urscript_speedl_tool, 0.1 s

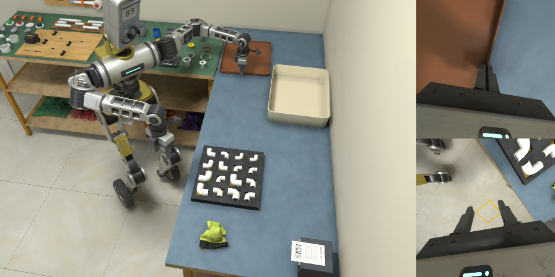R -203 1108 964, 0 100 0, 78 0 -63, 55. L 172 1271 1711, 0 100 0, -14 0 -99, 3. Base. Camera 1292, -1 73 68, 100 2 0

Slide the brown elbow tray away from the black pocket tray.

speedl(in_tool([0.000, 0.000, 0.000, 0.00, 0.00, 0.00]), a=5) # right
rq_move(128) # right
speedl(in_tool([0.020, -0.227, -0.001, 0.00, 0.00, 0.00]), a=5) # left
rq_move(254) # left
set_base([0.000, 0.000, 0.00])
